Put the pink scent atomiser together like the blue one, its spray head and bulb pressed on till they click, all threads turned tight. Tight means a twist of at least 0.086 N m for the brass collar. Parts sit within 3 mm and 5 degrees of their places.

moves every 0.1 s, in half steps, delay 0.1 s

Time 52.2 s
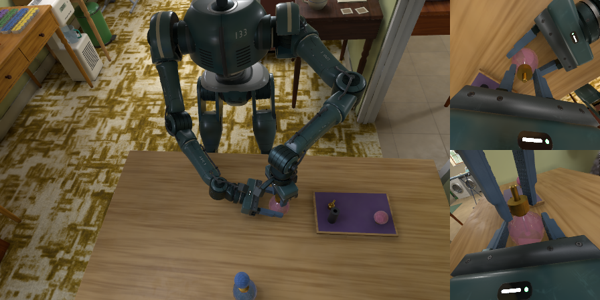C553 R524729362595521477477500403066e436706439 L522720363500600499459500591036e574660417

hold
hold
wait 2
L501502502500546500500
L501502502500590500500
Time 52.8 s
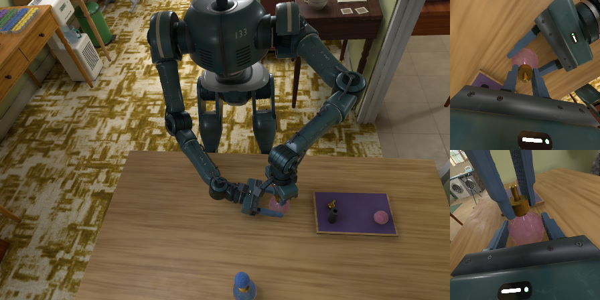C553 R524729362595521477477500403066e436706440 L522719363500600499462501593028e574660417

L501502502500610500500e499494498
L500502500500612500500
L500502500499612498500
L500502500499612498500
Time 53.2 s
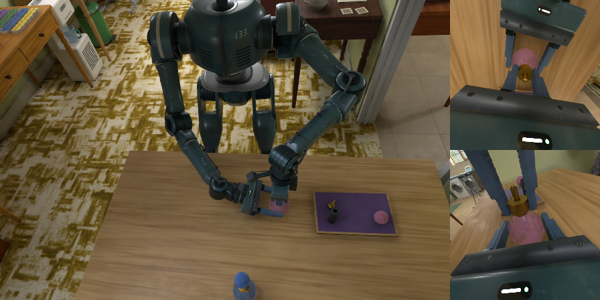C553 R524729362595521477477500403066e436706440 L522720363500600500538500593028e574659417

L501502502498612501500e503498501
L501502502498610501500
L501502502500612500500
L500502500499610498500
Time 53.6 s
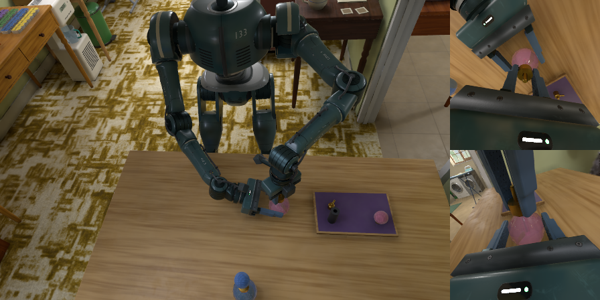C553 R524729362595521477477500403066e436706440 L522720363499600499589501545028e574659417

L500502500499612498500e501498502
L501502502500612500500
L501502502500614500500
L501502502500614500500e499494498
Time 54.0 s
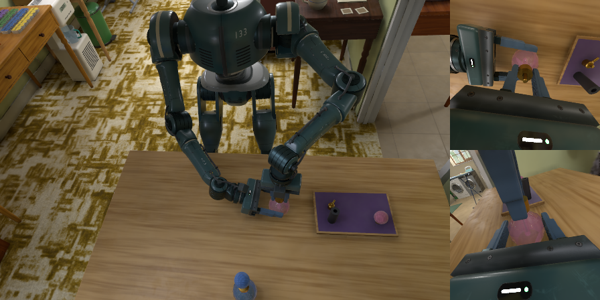C553 R524729362595521477477500403066e436706440 L522720363500600500595500468028e574659417

L500502500497612499500
L500502500497612499500
L500502500500612500500
L501502502500610500500e500496500
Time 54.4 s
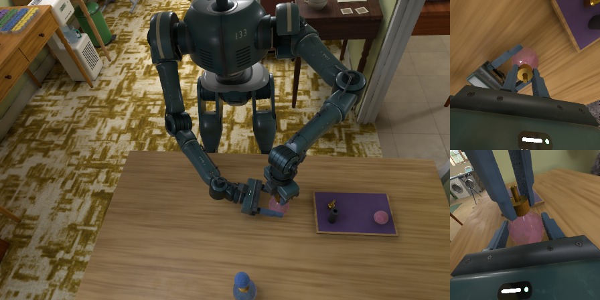C553 R524729362595521477477500403066e436707440 L522720363500600499541500409028e574659417

L501502502497612499500
L501502502497614499500
L500502500499612498500
L500502500500612500500e500494500
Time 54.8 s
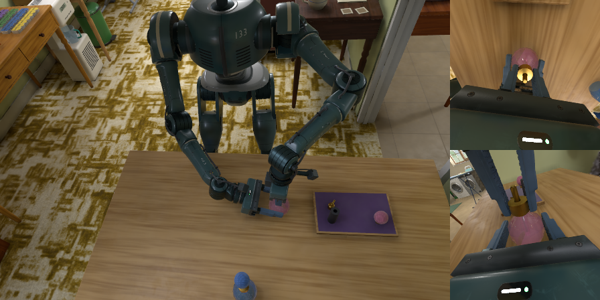C553 R524729362595521477477500403066e436706440 L522720363500600499454499411028e574659417

L500502500500612500500
L501502502498612501500
L500502500498612501500
L500502500498612501500
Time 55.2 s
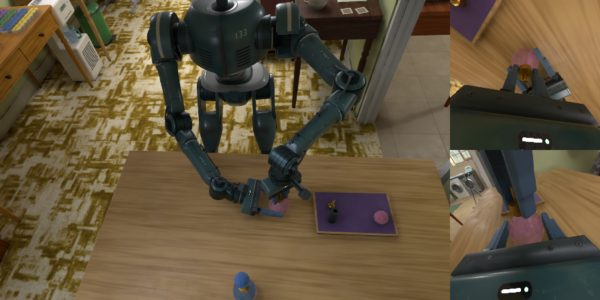C553 R524729362595521477477500403066e436706439 L522720363500600500404500471028e574658417

L500502500500612500500e501498502
L501502502500604500510
L501502502500568500508
L500500500
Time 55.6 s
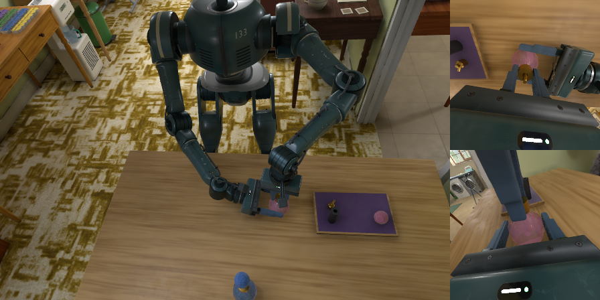C553 R524729362595521477477500403066e436706440 L522720363500600500408500539032e574658417

L499498498498504501500
L499498498498492501500
L500498500500454500500
L500500500502414499500e496496497
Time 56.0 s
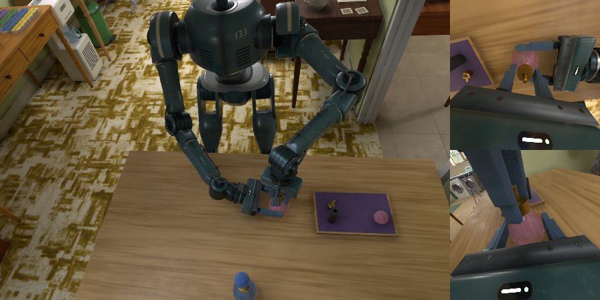C553 R524729362595521477477500403066e436706440 L522720363500600499412500548036e574658417

L500502500502394499500
L499500498500392500500
L500500500500390500500e500502500
L500500500501388502500
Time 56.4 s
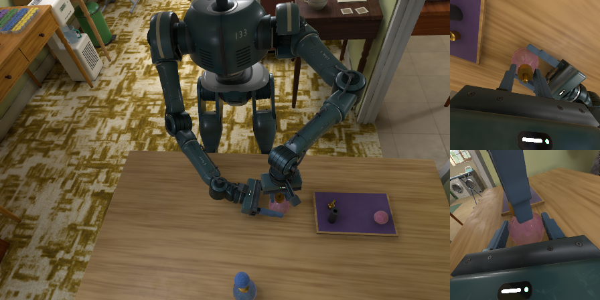C553 R524729362595521477477500403066e436706439 L522720363500600499404500471036e574659417

L500500500501390502500e499498498
L500500500502388499500
L500500500502390499500
L500500500501390502500e499502498
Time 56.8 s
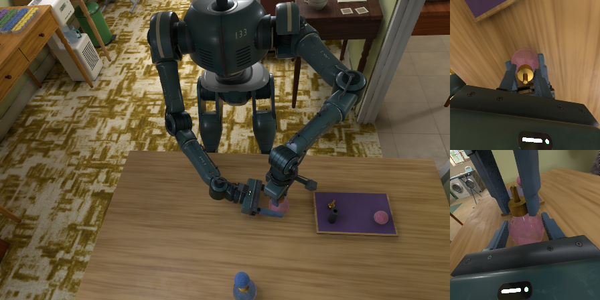C553 R524729362595521477477500403066e436706439 L522720363500600500445500416036e574658417

L502500499500390500500
L500500500502388499500
L498500501503388501500e501500502
L500500500501390502500
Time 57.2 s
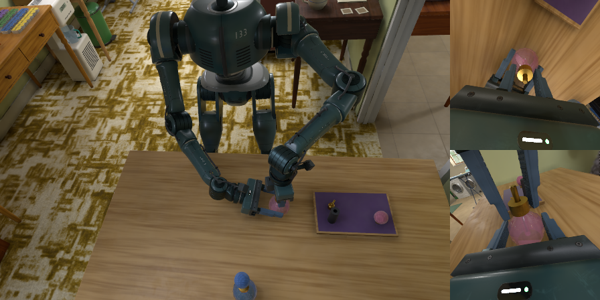C553 R524729362595521477477500403066e436706439 L522720363500600500522500402036e574659417

L502500499500392500500
L500502500502390499500e501500502
L500500500502390499500
L500500500500388500500
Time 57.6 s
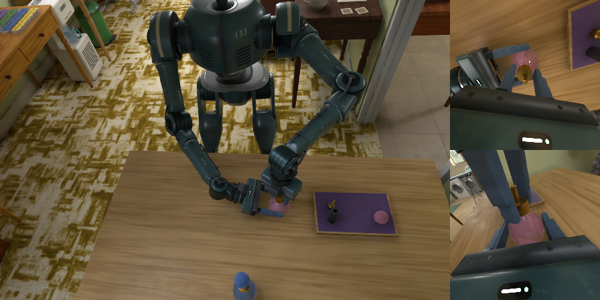C553 R524729362595521477477500403066e436706440 L522720363500600500585500447036e574659417

L500500500501388502500e503498501
L500500500501388502500
L500498500503388501500
L500500500502390499500
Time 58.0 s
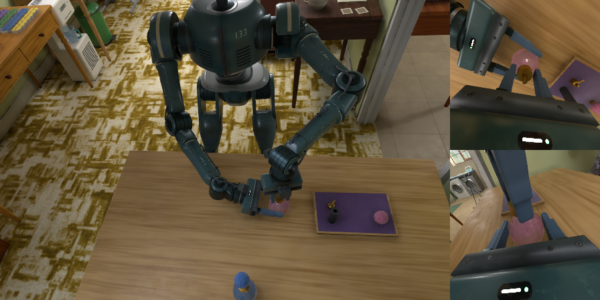C553 R524729362595521477477500403066e436706439 L522720363500600499597500524036e574659417

L500500500500390500500e499496498
L500500500500396500500
L500500500500432500500
hold
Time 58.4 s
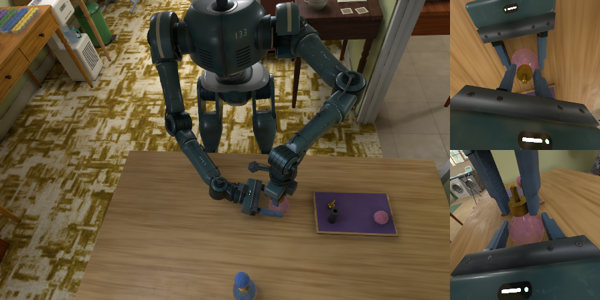C553 R524729362595521477477500403066e436706439 L522720363500600499552500586036e574659417

L500500500500496500500
L500500500500500500488
hold
L500500500
